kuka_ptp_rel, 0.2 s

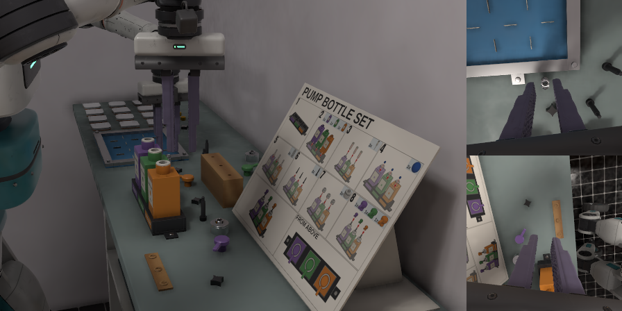R joints 127 54 -105 112 -65 96 -25, 390 -240 229, 0 0 -100, -99 14 0, 21. L joints 104 62 -111 116 -88 79 -25, 405 283 49, 0 0 -100, 98 22 0, 27. Torso joints 328. Base. Camera 307 -1092 509, 18 93 -33, 98 -18 2

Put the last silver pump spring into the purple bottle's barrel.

R: PTP_REL {A1 0.00, A2 -0.05, A3 0.01, A4 -0.03, A5 0.01, A6 0.00, A7 0.01}
L: PTP_REL {A1 -0.25, A2 0.15, A3 -0.05, A4 -0.27, A5 0.16, A6 -0.20, A7 -0.05}
